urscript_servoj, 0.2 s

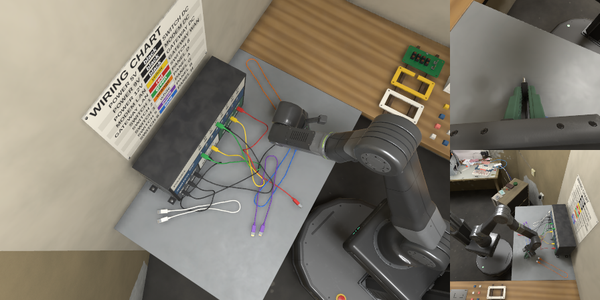R joints -9 51 84 -20 71 153, 524 -59 778, -35 -38 -86, -74 67 0, 10. Torso joints 358. Base. Camera 436 434 1878, 23 -20 -95, -68 -73 -1
servoj([-0.1617, 0.8943, 1.4686, -0.3473, 1.2363, 2.6621])
rq_move(231)
set_torso([0.358])
set_base([0.000, 0.000, 0.0000])

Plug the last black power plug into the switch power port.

servoj([-0.1605, 0.8959, 1.4681, -0.3477, 1.2351, 2.6614])
rq_move(243)
set_base([0.000, 0.000, -0.0001])
